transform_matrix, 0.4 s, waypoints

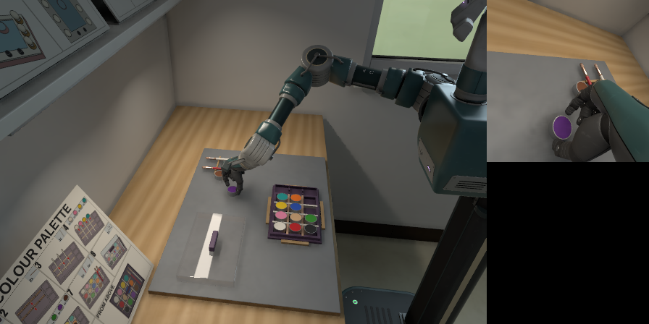R 623 -91 41, 0 1 -100, 71 -70 0, 25, tips 15 19 124, 15 74 125, 6 43 74, -10 40 66, -21 39 60. Base. Camera 475 836 798, 10 -81 -57, -99 -13 1
matrix: 0.702 0.712 0.005 0.623 0.712 -0.702 0.007 -0.091 0.008 -0.001 -1.000 0.041; gripper: 0.025; thumb: 0.015 0.019 0.124; index: 0.015 0.074 0.125; middle: 0.006 0.043 0.074; ring: -0.010 0.040 0.066; little: -0.021 0.039 0.060
base: 0.000 0.000 0.000

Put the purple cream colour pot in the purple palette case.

matrix: 0.702 0.712 0.006 0.623 0.712 -0.702 0.007 -0.091 0.009 0.000 -1.000 0.037; gripper: 0.018; thumb: 0.015 0.021 0.124; index: 0.015 0.067 0.125; middle: 0.006 0.043 0.073
